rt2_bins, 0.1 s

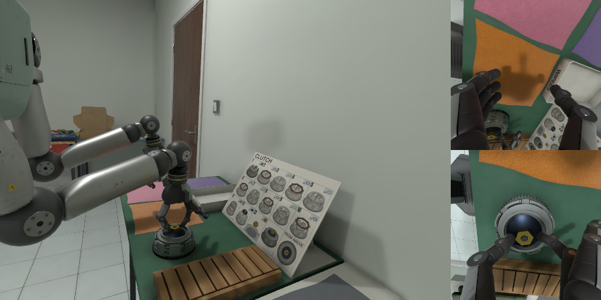R 485 -8 75, -1 1 -100, 97 25 0, 37, tips 0 -28 145, 23 100 131, 0 27 146, -23 102 130. L 502 277 134, 21 -1 -98, 94 28 20, 86, tips 0 52 145, 23 -50 146, 0 -51 146, -23 -51 147. Base. Camera 296 -658 458, 46 86 -19, 89 -46 7

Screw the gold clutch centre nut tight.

0 128 128 128 128 128 167 180 128 128 128 128 128 128 128 128 128 128 128 128 128 128 128 128 128 128 81 128 128 128 128 128 128 128 128 128 128 128 128 128 128 128
